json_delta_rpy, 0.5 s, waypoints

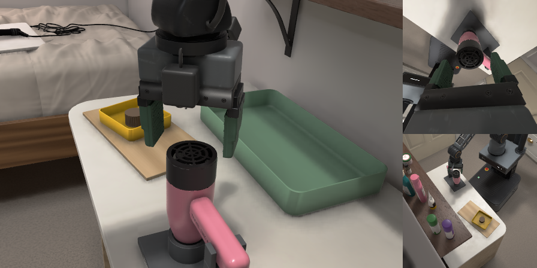R 527 -56 191, 4 -1 -100, 60 -80 3, 78. Camera 291 -350 403, 57 66 -49, 78 -63 5

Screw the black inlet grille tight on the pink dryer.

{"arm": {"position": {"x": -25.4, "y": 3.2, "z": 35.9}, "rotation": {"roll": -2.3, "pitch": -19.0, "yaw": 0.3}, "grip": 1.00}}
